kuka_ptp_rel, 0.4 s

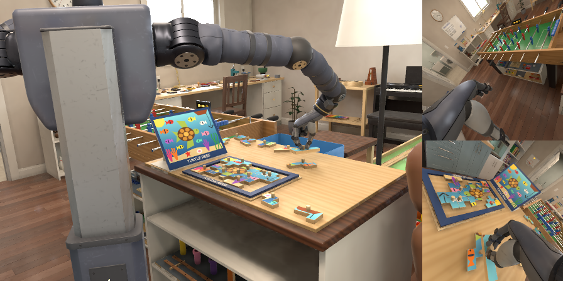R joints 51 82 -93 42 -25 77 56, 328 -665 92, 0 -1 -100, 47 88 -1, 5, tips 15 37 124, 24 57 126, 6 58 125, -10 41 64, -21 39 58. L joints 77 50 -53 115 61 -97 52, 540 219 388, 0 0 -100, -100 0 0, 96, tips 15 12 123, 21 -106 124, 4 -106 125, -13 -107 122, -28 -104 102. Torso joints 818. Base. Camera -908 -139 473, 96 -14 -25, -16 -99 -5

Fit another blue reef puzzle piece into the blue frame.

R: PTP_REL {A1 6.44, A2 -1.33, A3 -0.67, A4 10.04, A5 -18.47, A6 8.72, A7 -14.46}
R: GRIP(1.6)
R: SET_thumb({thumb_x -1.4, thumb_y -0.4, thumb_z -0.3})
R: SET_ring({ring_x 0.0, ring_y 0.1, ring_z -1.3})
L: PTP_REL {A1 -0.21, A2 0.15, A3 -0.03, A4 0.16, A5 -0.09, A6 0.18, A7 0.06}
SET_torso({t1 1.5})
